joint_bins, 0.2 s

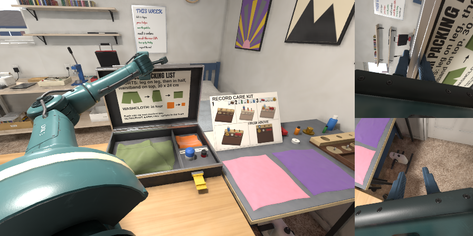R joints 84 68 -66 136 63 -86 66, 444 -242 1070, 67 1 -75, 0 -100 -2, 36. L joints 71 89 -54 85 20 -62 -26, 461 760 1207, 48 86 -19, -9 -16 -98, 21. Torso joints 382. Base. Head 50 28. Camera 89 71 1338, 57 68 -47, 77 -64 0

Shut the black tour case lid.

128 128 128 128 128 128 128 83 126 132 127 136 129 124 132 38 128 128 128 128 128 128
